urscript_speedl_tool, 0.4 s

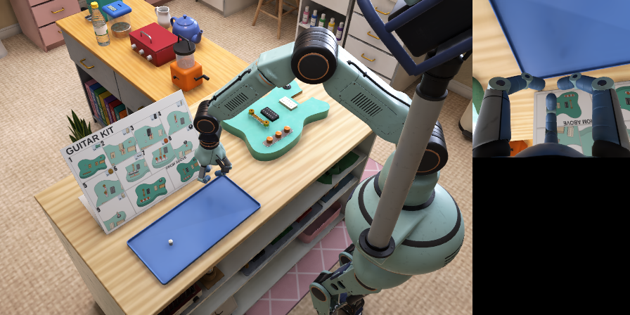R -69 1019 856, 0 100 0, -100 0 -4, 22, tips 0 -19 132, 17 9 133, -17 10 133. Base. Camera 1105, 1 74 68, 100 -1 0

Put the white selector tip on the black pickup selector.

speedl(in_tool([0.204, 0.127, 0.008, 0.01, 0.01, -0.02]), a=5)
rq_move(215)
set_thumb([0.000, 0.000, 0.000])
set_index([0.000, 0.000, 0.000])
set_middle([0.000, 0.000, 0.000])
set_base([0.000, 0.000, 0.000])
